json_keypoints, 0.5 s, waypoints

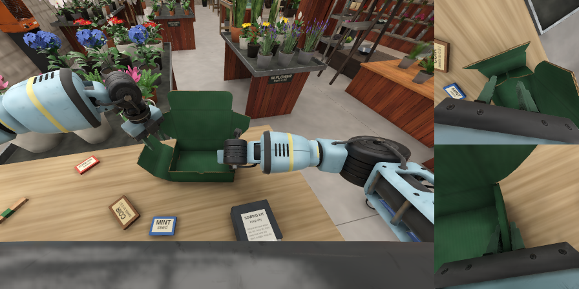R 526 -62 29, 49 -4 -87, 0 -100 5, 17. L 515 218 154, 5 -6 -100, 83 -56 8, 42. Base. Head 0 50. Camera 171 -1 548, 64 0 -76, 0 -100 0
{"right": {"points": [467.4, -56.9, 133.3, 525.6, -43.9, 27.6, 525.7, -80.5, 29.5]}, "left": {"points": [509.3, 225.8, 273.7, 540.8, 200.7, 156.4, 489.4, 235.5, 151.7]}, "base": [0.0, 0.0, 0.000], "head": [0.001, 0.871]}

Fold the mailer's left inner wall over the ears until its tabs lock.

{"right": {"points": [466.7, -56.4, 123.7, 527.2, -46.5, 19.0, 526.7, -82.0, 21.4]}, "left": {"points": [515.9, 309.4, 269.6, 531.7, 254.4, 161.0, 518.4, 301.8, 147.1]}, "base": [-0.1, 0.0, 0.000]}
